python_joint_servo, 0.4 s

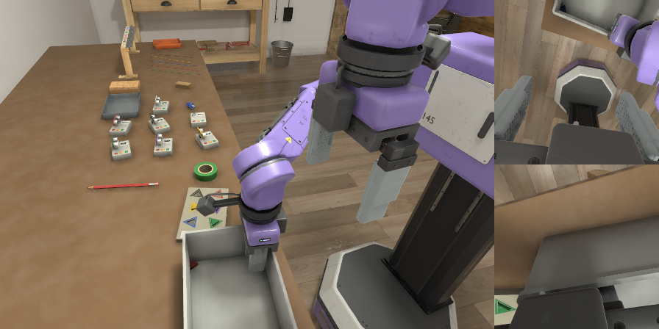R joints 89 -17 86 24 61 103 19, 618 65 36, 3 2 -100, 18 98 2, 24. L joints 147 11 32 67 9 -107 57, 562 168 300, 0 0 -100, 0 -100 0, 94. Torso joints 649. Camera 763 374 520, -29 -74 -61, -94 35 2
right.servo_j([1.551, -0.293, 1.499, 0.415, 1.057, 1.801, 0.329])
right.gripper.move(0.024)
left.servo_j([2.558, 0.199, 0.553, 1.162, 0.153, -1.874, 1.002])
left.gripper.move(0.094)
torso.move(0.649)

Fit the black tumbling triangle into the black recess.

right.servo_j([1.528, -0.305, 1.497, 0.393, 1.055, 1.777, 0.330])
